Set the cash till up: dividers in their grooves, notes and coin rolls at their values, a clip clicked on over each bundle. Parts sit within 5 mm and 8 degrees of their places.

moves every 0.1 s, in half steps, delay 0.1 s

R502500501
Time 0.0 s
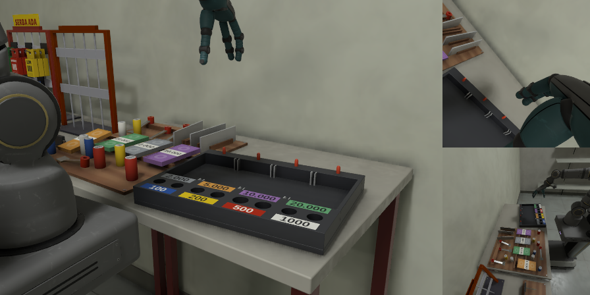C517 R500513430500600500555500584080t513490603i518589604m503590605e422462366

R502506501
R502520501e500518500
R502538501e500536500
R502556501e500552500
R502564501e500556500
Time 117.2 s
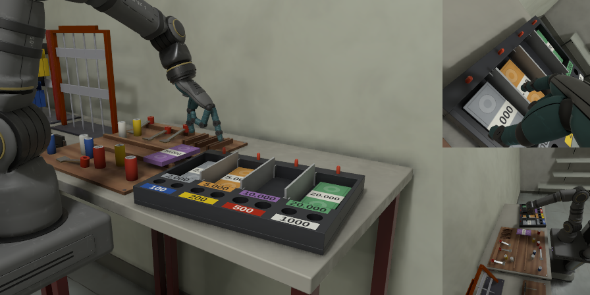C517 R484558471484598509581519444030t521523606i519601598m504530561e432479418

R419548597491512482500
R435548577493510486500
R455546554495508489500
R476530529
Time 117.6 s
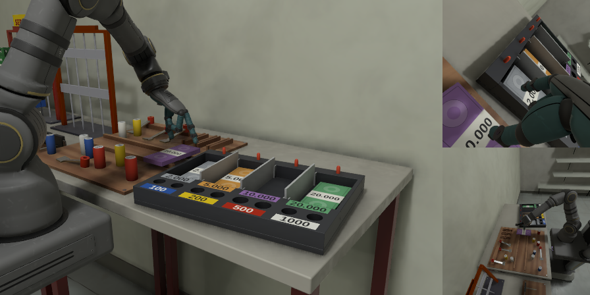C517 R471566486494600504578507438030t521523606i519601598m504530561e442486429

R489516512
hold
hold
hold
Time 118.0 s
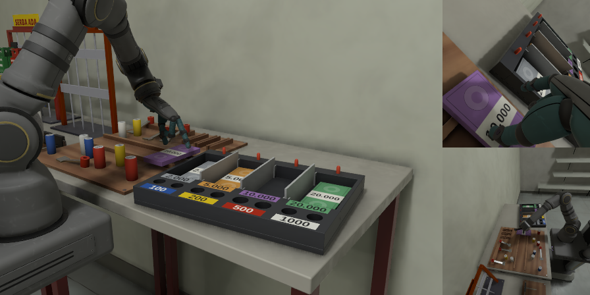C517 R469569489496600503577505437030t521523606i519601598m504530561e443487431

Rt498488500i500494503
Rt497488499i499488506
Rt497488498
hold
hold
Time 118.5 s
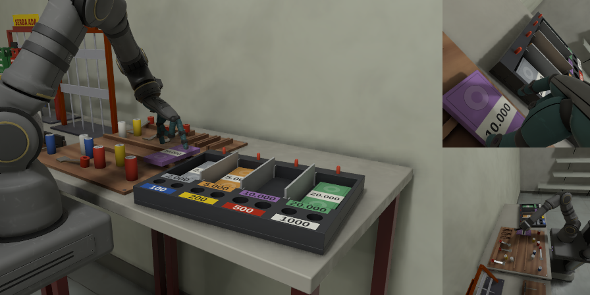C517 R469569489496600503577505437036t519512605i518591604m504530561e443487431

Rt500498500
hold
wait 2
R501514498
R501526498
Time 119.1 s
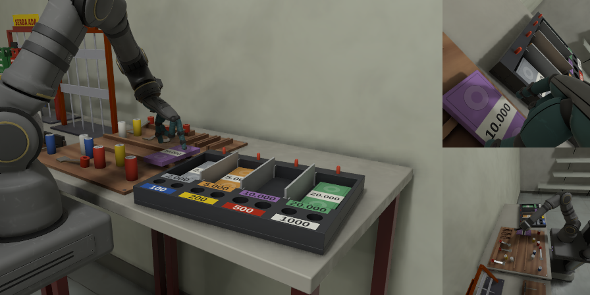C517 R469569489496600504577505437038t519509605i518589604m504530561e443487431

R501536498
R500536500e518516509
R500526500
R500514500500498500500
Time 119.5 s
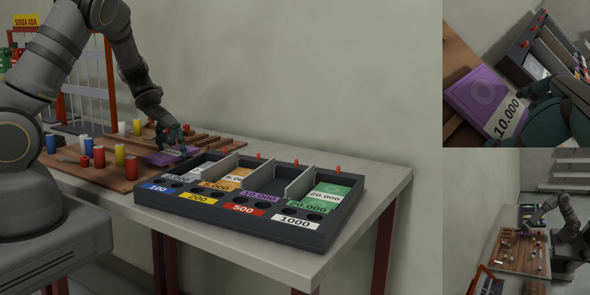C517 R469575488496600503577505437038t519509605i518589604m504530561e446489432

hold
hold
hold
Rt500506500
Rt499513500
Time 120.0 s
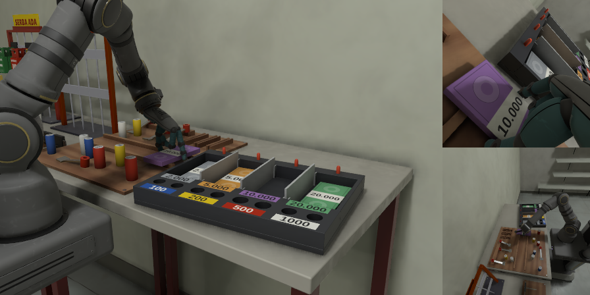C517 R469575488496600503578505438038t519510605i518589604m504530561e446489432

Rt498513500
Rt499513499
Rt501513499i499497501
Rt503512499i499494502
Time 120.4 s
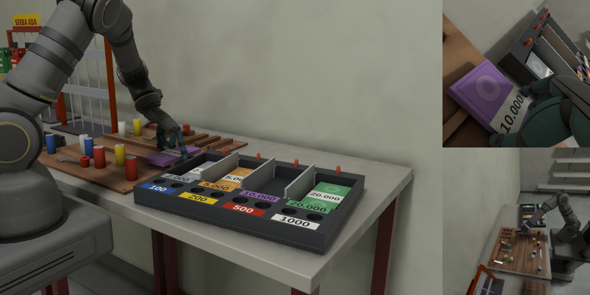C517 R469575488496600503578505438031t517518605i518593603m504530561e446489432

Rt503512499
Rt502512499i500495502
Rt502512499i501497502
hold
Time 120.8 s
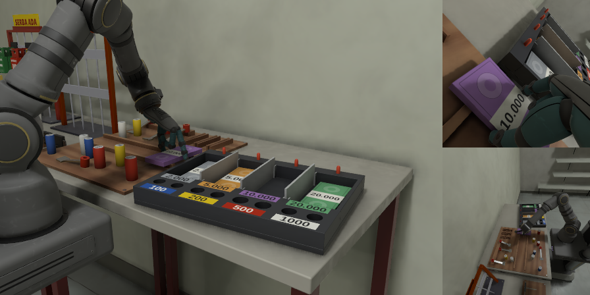C517 R469575488496600503578505438029t519521606i518595602m504530561e446489432

hold
hold
R503478499
R506454494
R524430478501498503500
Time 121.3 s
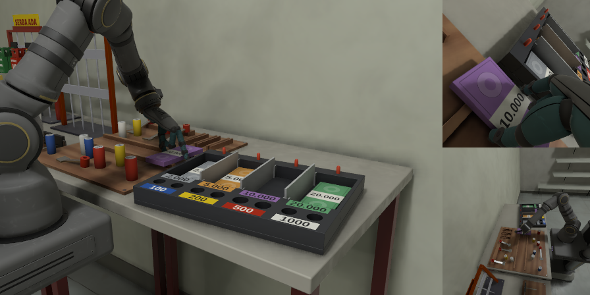C517 R469574488496600503578505438029t520521607i518595602m504530561e445488431

R544424455504496505500
R569432433506494509500e453460433
R584448417507494512500
R592464408507492512500
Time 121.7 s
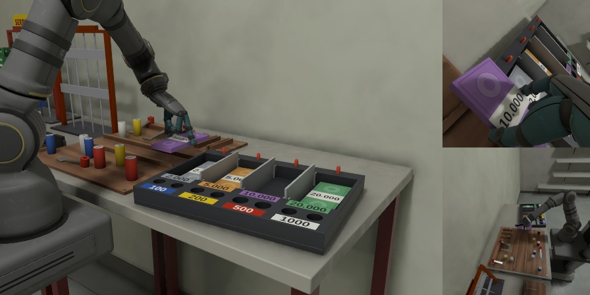C517 R477562481492600506579510440029t520521607i518595602m504530561e437482421

R596476403508492513500
R596484403508492513500t501506499
R599486402508492513500
R584488417508492510500e508502469
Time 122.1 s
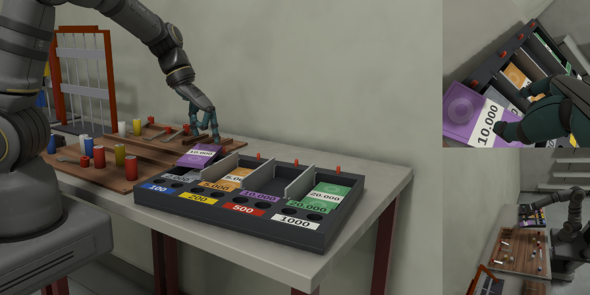C517 R492558466484598510581519444016t521531605i518589604m504530561e432479415

R554492447e510504478
Re508502488
hold
hold
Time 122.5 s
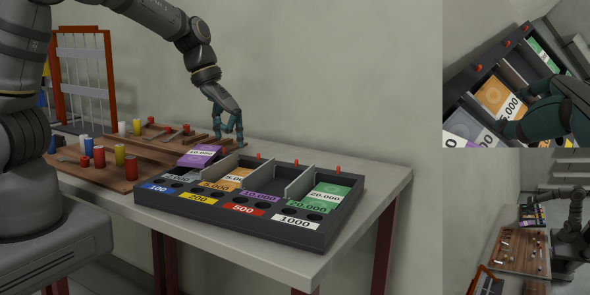C517 R501557457480597513581523447016t521531605i518589604m504530561e434480412

R491502511499494497500t493487500i500483503m500505523
R478504522499488494500t491478500i499482502m499532543
R463508538495480489500t492474499i499491500m499539539
R451512549494474487500t496476499i500505498m499545523
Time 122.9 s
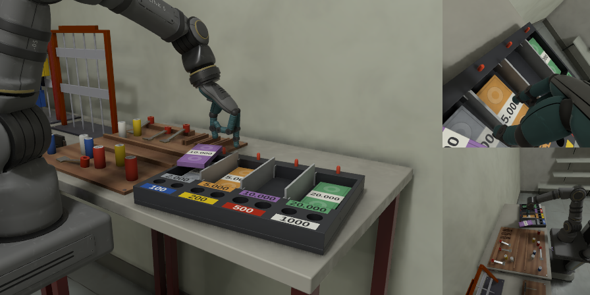C517 R499557459482598511584521450027t515518606i518573608m504542593e431479413

R445518554494470484500i500509498
R445522554494468484500m500516501
R454528544494474487500m500506500
R467530531496482492500
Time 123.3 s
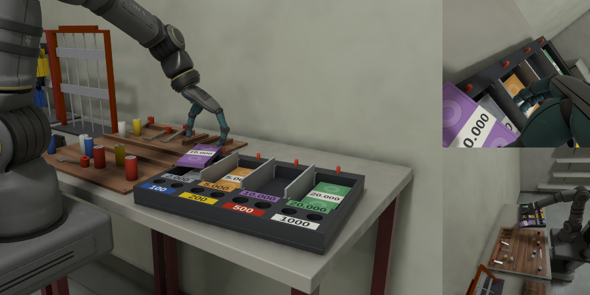C517 R490560467490599505593512464068t512499605i518581605m503579605e425478416

R483524518498490496500
hold
hold
hold
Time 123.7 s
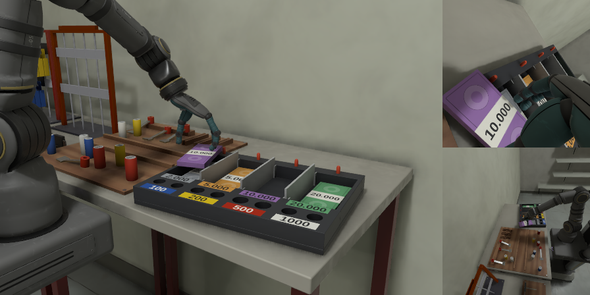C517 R487564470492600503595508470070t512498604i518581605m503580605e427478417

hold
Rt506511500i500502500m500487500
Rm500486501
Rm500484500
Ri500502500m500482495
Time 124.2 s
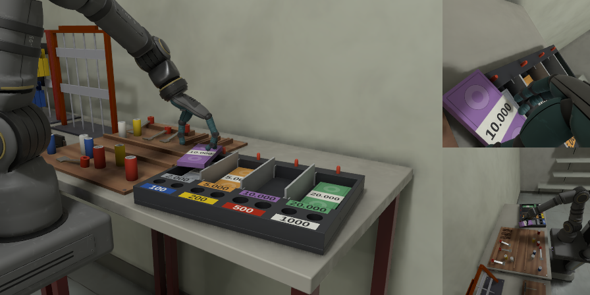C517 R487564470492600503595509470055t518508605i518583605m503567606e427478417

Rm501482494
Ri500502500m501483493
Ri500503500m501484491
Ri500503499m500485490
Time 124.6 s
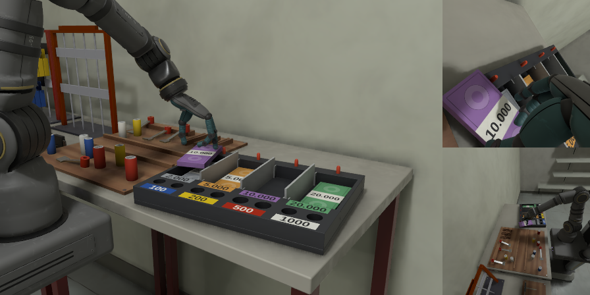C517 R487564470492600503595509470044t518509604i518586605m504546598e427478417

Ri500503499m500486489
Rm500488488
Rm500489487
Ri500501500m500491487
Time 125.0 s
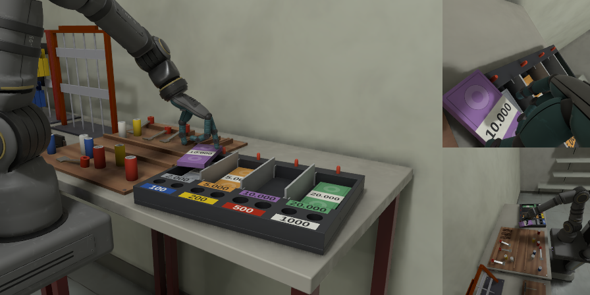C517 R487564470492600503595509470037t518509604i518588604m504530583e427478417

Rm500495489
Rm500498491
R500506500m500499496
R501520498m500500497
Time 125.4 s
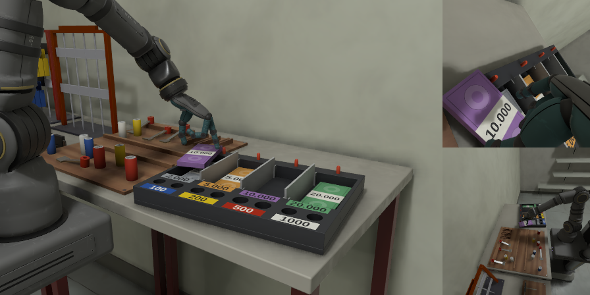C517 R487564470492600503595508470035t518509604i518589604m504525571e427478417

R501530498m500501498
R503536499
R502530501499502502500m500501498
Rm500501498
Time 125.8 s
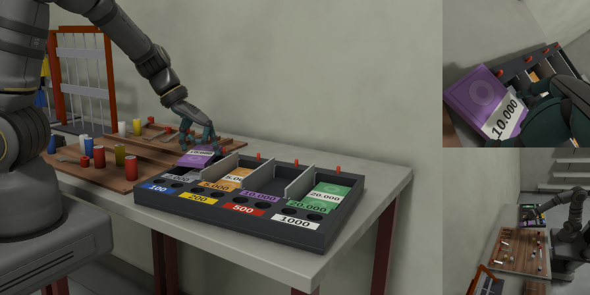C517 R487569470492600503595509470036t518509604i518589604m504526569e431479416

R500508500m500501498
R501502498500500500500m500501498
Rm500501498
Rm500501497
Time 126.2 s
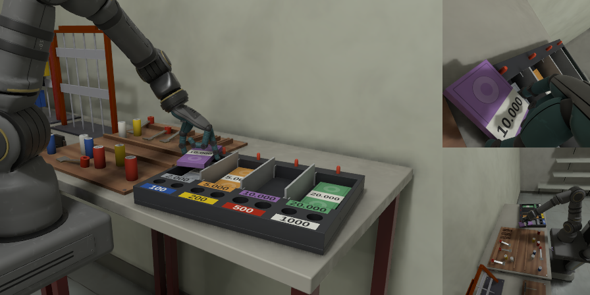C517 R487570470492600503595509469037t518509604i518589604m504527566e433480417

Rt500501500
Rt499513500m500501498
Rt498513500m500501498
Rt498513500
Rt501512499m500501498
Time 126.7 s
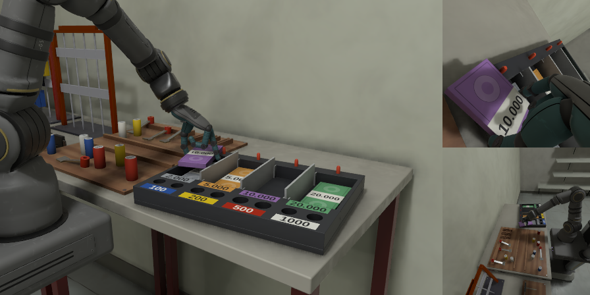C517 R487570470491600503595509469031t517516605i518592603m504528563e433480417

Rt503512499i500495502m500501498
Rt503512499i499494502
Rt502512499
Rt502512498
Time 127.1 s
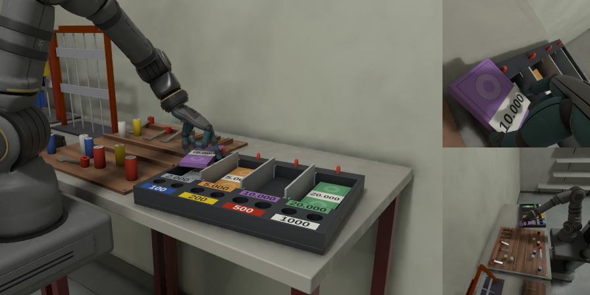C517 R487570470491600503595509469030t518519606i518593603m504529561e433479417

Rt502511498i500496501
hold
hold
R502500501
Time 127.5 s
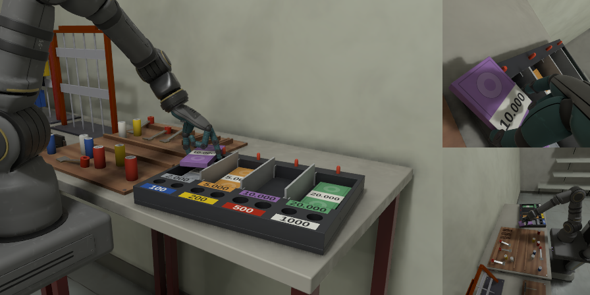C517 R487570470491600503595509469028t519521606i518594602m504530561e433479417

hold
hold
R500486500
R501470498
R504446498
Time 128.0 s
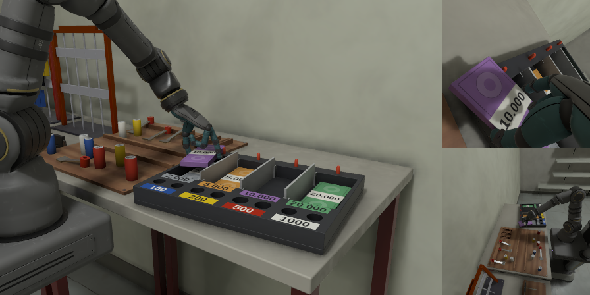C517 R487568470491600503595509469028t519521606i518594602m504530561e431479417

R510432492502502501500
R527430477502504504500
R546438456504508508500
R563456438507510512500
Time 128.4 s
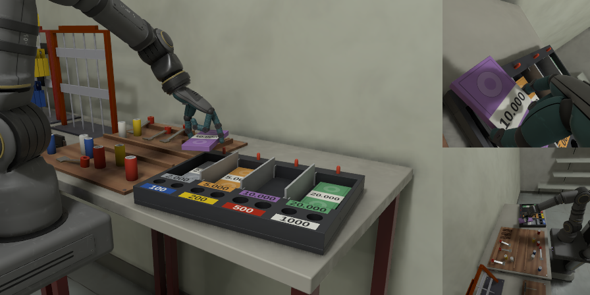C517 R490558467490599504594511468028t520521605i518595601m504530561e422477417

R573472431508512513500
R576488426507512514500e542508470
R577496424507512514500e557512461
R577502424507512514500
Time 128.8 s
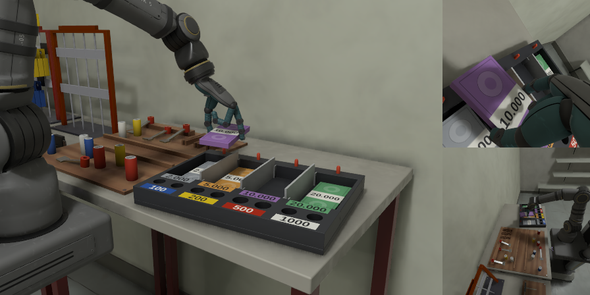C517 R502554456482598510590521462028t520522605i518595601m504530561e427478413

R578504427507512514500
R578508427507512514500
R578510427506512513500
R571514429506510513500
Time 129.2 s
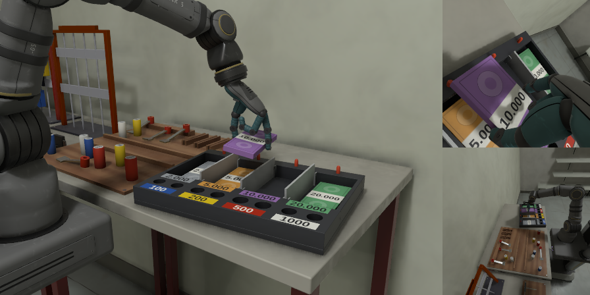C517 R515555444474595515585530457028t520522605i518595601m504530561e439482406

R564518437504510512500
R548522453503506509500
R533524469501504506500
R517518485501502503500
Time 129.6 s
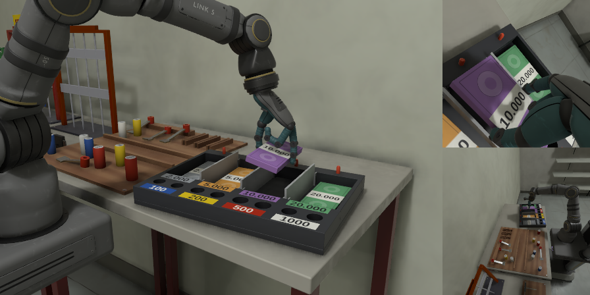C517 R524559435469593519581536454028t520522605i518595601m504530561e448487402

hold
hold
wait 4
R499498502
hold
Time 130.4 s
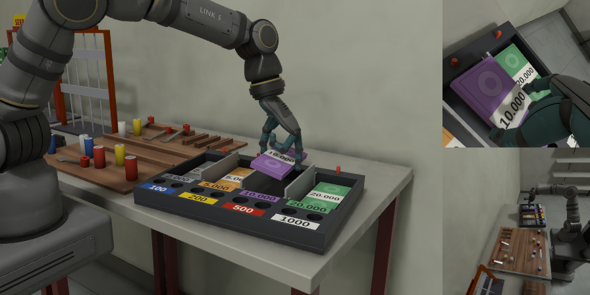C517 R525560434469593519581537454028t520522605i518595601m504530561e449488402

hold
R499510502501498503500
R499520502502496504500
R499534502502494504500e516512487
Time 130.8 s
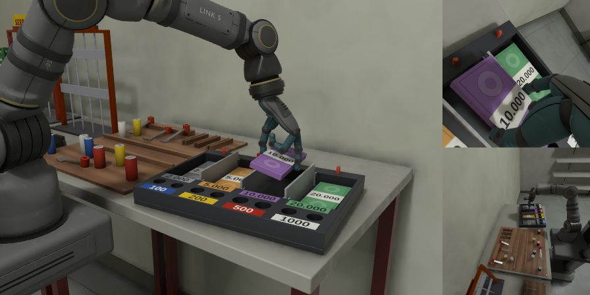C517 R525561434467593519581538455028t520522605i518595601m504530561e449488401

R499540502
R499544502502498501500
R499544502
R500540500
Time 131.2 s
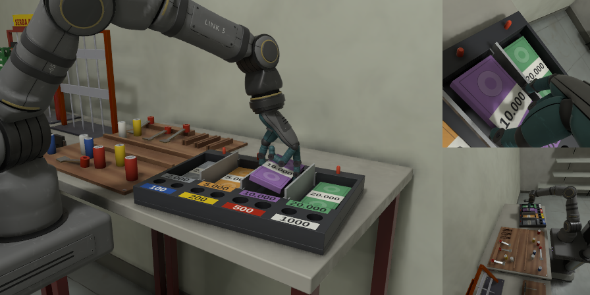C517 R524568435466592519581539457028t520522605i518595601m504530561e452490400

R500534500
hold
R501510503
hold
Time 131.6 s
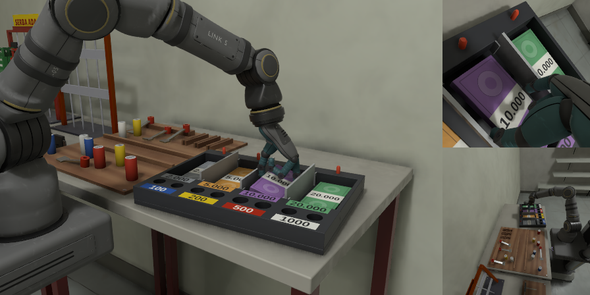C517 R524572435466592519581539456028t520522605i518595601m504530561e453491400

R500500500
hold
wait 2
Rt502500500i501504498
Rt503500500
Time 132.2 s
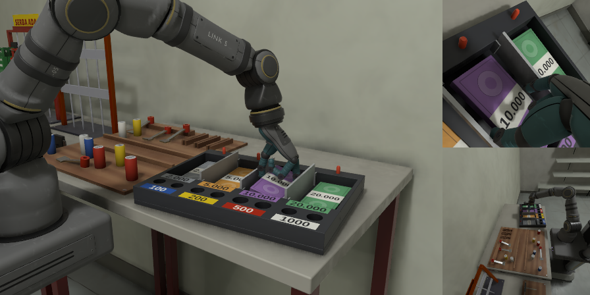C517 R524573435466592519581539456028t520522605i518596601m504530561e453491400

Rt505500500
Ri500503498
Rt503499500
Rt500499500
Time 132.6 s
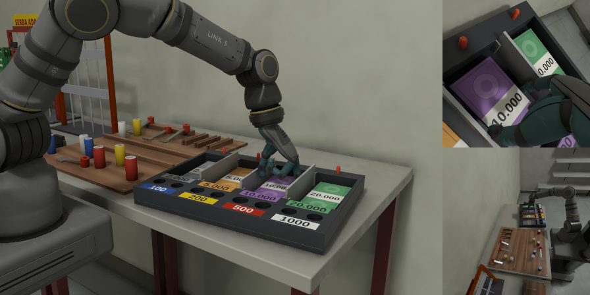C517 R524573435466592519581539457028t525523605i518598600m504530561e453491400

Rt498499500i499504498
Rt496499500
Rt495499500
hold
Ri500503498
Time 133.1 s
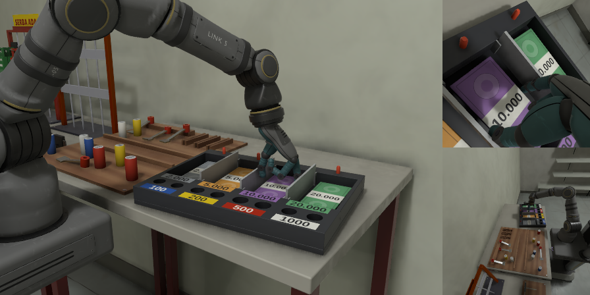C517 R524573435466592519581539457029t521523605i518599599m504530561e453491400

Rt500499500
Rt503499500i501502499
Rt505499500i501502499
R502492501
R502476501t504499500
R502454501t503499500i500502499
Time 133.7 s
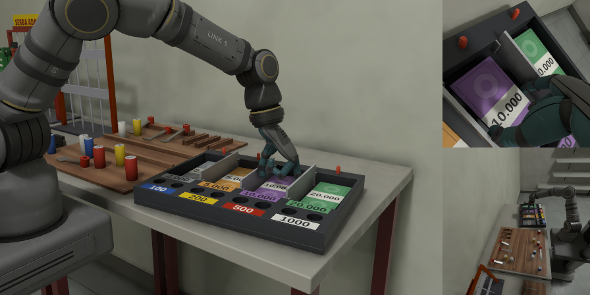C517 R524572435466592519581539457029t524522605i519598599m504530561e453491400

R500432500t500499500i499502499
R500426500t497500500
R500428500t496500500i498501499
R500446500i499499500
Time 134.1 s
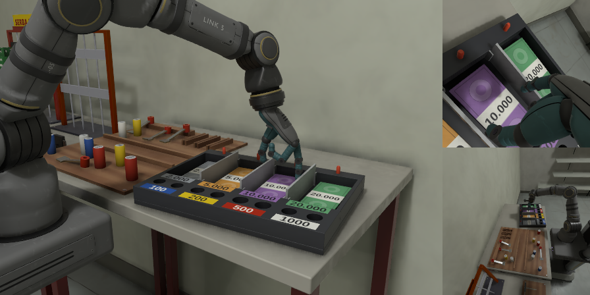C517 R524562435466592519581539456030t524522605i518600599m504530561e449488401

Ri500497502
Rt499500500i501497502
Ri501497502
hold
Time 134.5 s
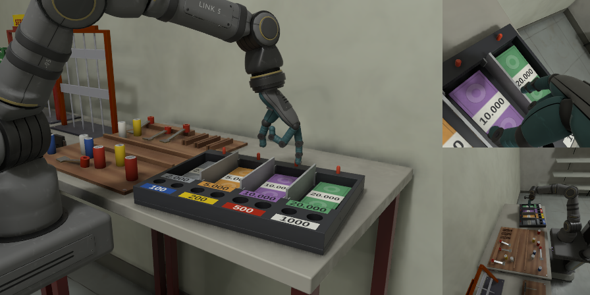C517 R524556435466592519581539457029t522522605i518598600m504530561e448487401

hold
R497494505501496498500t491479500i500482505m500516531e494500494
R492488509502488494500t491473500i500487505m499548544
R484486513502478489500t493472498i500496502m499553539
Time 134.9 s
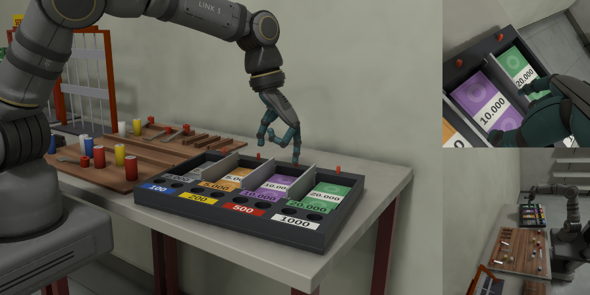C517 R524556435467592519583538459042t516508606i518585605m504540589e447487401

R476490518504470486500t497482497
R468496522507462483500m500523501
R466502523508458481500m500512500
R465506524506456480500m500508500
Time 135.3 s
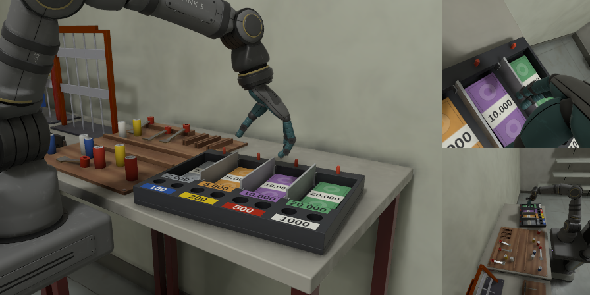C517 R519555438472595516592531477080t513491603i518589604m504586605e439483401

R466508526505456482500m500504500
R465508527503456481500e452482504
R465508527502454482500
R463510526502454482500
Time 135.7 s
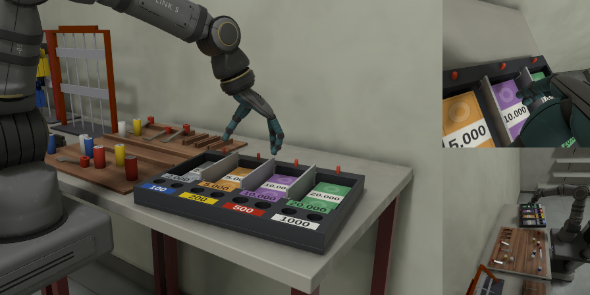C517 R514556442479597512598521503080t513490603i518589604m504590605e431480402

R465510524502454482500
R465510524501454484500
R466510526501454484500
R465510527500454486500
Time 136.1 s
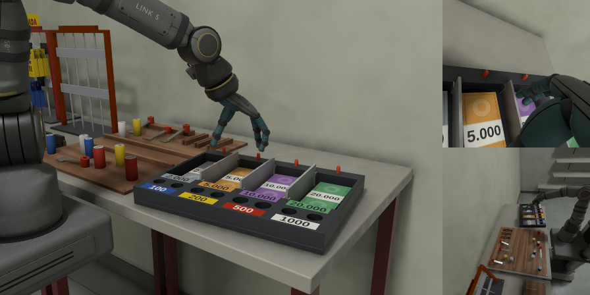C517 R508558446486599508595511529080t513490603i518589604m504590605e426479399

R465512527498454484500
R465512527498454484500
R466514526498454484500
R466516526497452486500
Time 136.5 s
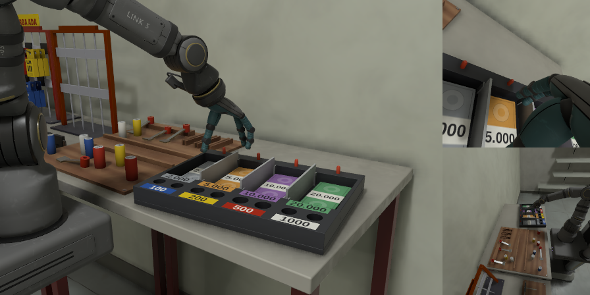C517 R502560451494600505585503553080t513490603i518589604m504590605e426481391

R466518526494452487500
R465522527494452487500
R465524527493454488500
R466530526493456488500
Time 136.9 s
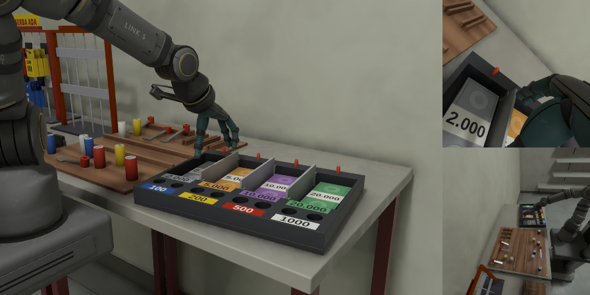C517 R496563455501600501567498574080t513490603i518589604m504590605e428484385

R468538522492460490500
R477542516496470492500
R486540510496482495500
R494528506498492499500
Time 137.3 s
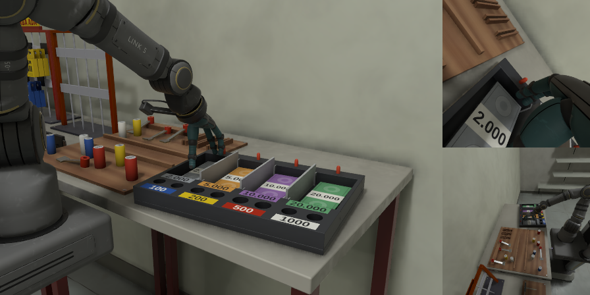C517 R492570457507600498551498586080t513490603i518589604m504590605e432486383

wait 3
R502500501
hold
R502502501
R502508501
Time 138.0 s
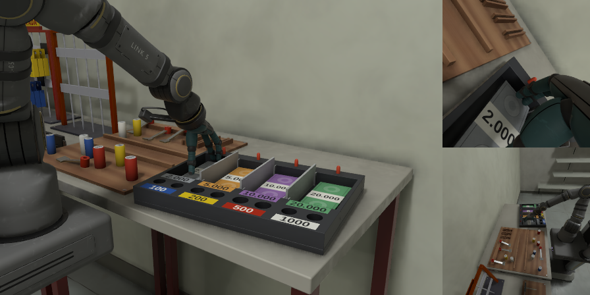C517 R492572458507600498550498586080t513490603i518589604m504590605e433486384

R502512501501498498500
R502512501
R500510500
R500506500500500500500
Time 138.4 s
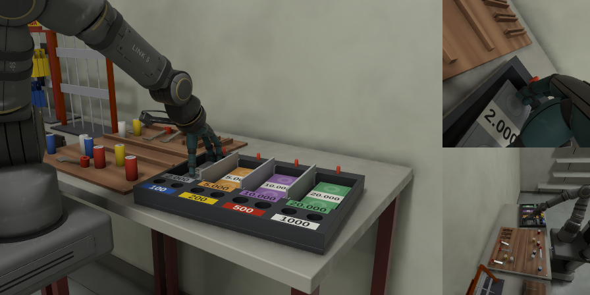C517 R492574458507600499550498587080t513490603i518589604m504590605e434486384

R500502500
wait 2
R502500501
R502502501
hold
